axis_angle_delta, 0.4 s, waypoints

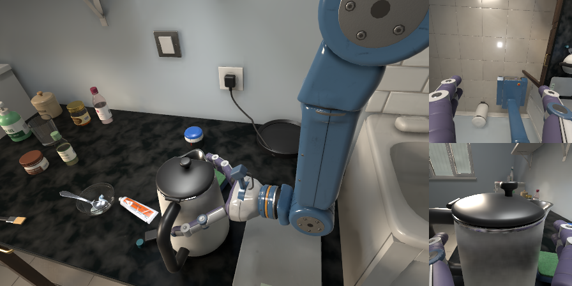R 649 -331 149, 98 -8 -17, -7 -100 5, 126, tips 0 -93 134, 12 91 136, -12 91 136. L 661 225 462, 0 0 -100, 0 -100 0, 126, tips 0 75 145, 12 -74 147, -12 -74 147. Camera 475 -30 570, 27 -71 -65, -95 -28 -9

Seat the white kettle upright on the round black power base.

right position: 0.9 -0.1 0.3; rotation: 0.18 0.87 -0.45 0.2; thumb: 0.0 0.8 0.5; index: 0.0 -0.7 0.5; middle: 0.0 -0.7 0.5
left position: 0.0 0.0 0.0; rotation: 0.24 0.97 -0.02 0.1
